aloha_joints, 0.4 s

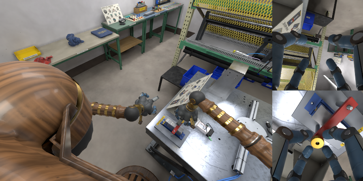R joints 29 58 -93 99 58 -92 -6, 611 -12 132, 1 -1 -100, 24 97 0, 39, tips 0 -29 179, 29 0 179, 0 29 179, -29 0 178. L joints 87 58 -132 141 -12 -72 41, 562 239 229, 82 0 -58, -49 52 -70, 72, tips 0 46 179, 46 0 179, 0 -45 178, -45 0 179. Torso joints 483. Base. Camera 100 47 924, 53 38 -76, 57 -82 0
[1.514, 1.011, -2.301, 2.468, -0.213, -1.265, 0.714, 0.37, 0.000, 0.046, 0.179, 0.046, 0.000, 0.179, 0.000, -0.045, 0.178, -0.045, 0.000, 0.179, 0.506, 1.020, -1.626, 1.727, 1.008, -1.606, -0.100, 0.20, 0.000, -0.029, 0.179, 0.029, 0.000, 0.179, 0.000, 0.029, 0.179, -0.029, 0.000, 0.178, 0.483, 0.000, 0.000, 0.000]

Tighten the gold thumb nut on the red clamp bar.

[1.514, 1.011, -2.298, 2.471, -0.210, -1.267, 0.713, 0.37, 0.000, 0.046, 0.179, 0.046, 0.001, 0.179, 0.000, -0.045, 0.178, -0.046, -0.001, 0.178, 0.493, 1.139, -1.727, 1.728, 1.113, -1.495, -0.868, 0.20, 0.000, -0.029, 0.179, 0.030, 0.000, 0.179, 0.000, 0.029, 0.179, -0.030, 0.000, 0.178, 0.481, 0.000, 0.000, 0.000]
